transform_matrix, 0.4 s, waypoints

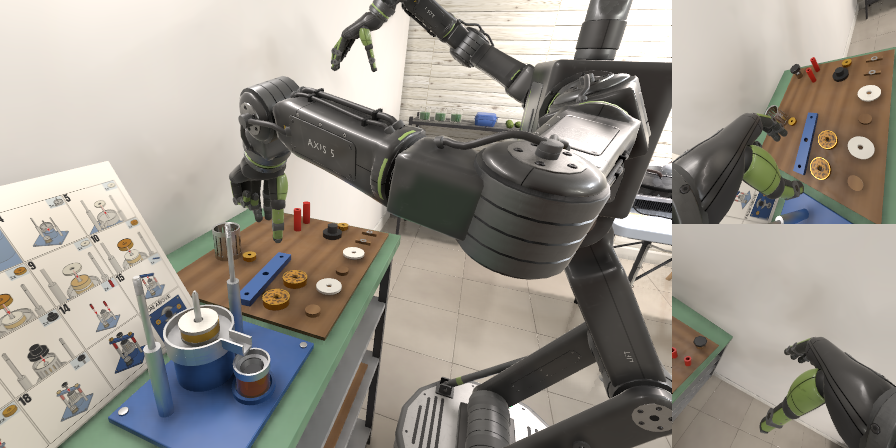R 547 -220 415, 0 0 -100, 100 0 0, 96, tips 15 -12 123, 21 106 124, 4 106 125, -13 107 122, -28 104 102. L 488 346 169, -1 0 -100, -73 69 1, 73, tips 15 -3 124, 24 -91 125, 7 -91 125, -10 -40 66, -22 -40 59. Base. Camera 193 816 416, 32 -85 -41, -93 -37 4
right matrix: 0.000 1.000 -0.002 0.547 1.000 0.000 -0.001 -0.220 -0.001 -0.002 -1.000 0.415; gripper: 0.096; thumb: 0.015 -0.012 0.123; index: 0.021 0.106 0.124; middle: 0.004 0.106 0.125; ring: -0.013 0.107 0.122; little: -0.028 0.104 0.102
left matrix: -0.686 -0.728 -0.010 0.488 -0.728 0.686 -0.001 0.346 0.008 0.006 -1.000 0.169; gripper: 0.073; thumb: 0.015 -0.003 0.124; index: 0.024 -0.091 0.125; middle: 0.007 -0.091 0.125; ring: -0.010 -0.040 0.066; little: -0.022 -0.040 0.059
base: 0.000 0.000 0.000

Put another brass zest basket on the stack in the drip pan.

right matrix: 0.000 1.000 -0.002 0.548 1.000 0.000 -0.001 -0.221 -0.001 -0.002 -1.000 0.415
left matrix: -0.842 -0.540 -0.005 0.486 -0.540 0.842 -0.003 0.281 0.005 0.000 -1.000 0.116; thumb: 0.015 -0.004 0.124; middle: 0.007 -0.090 0.125; little: -0.021 -0.040 0.059
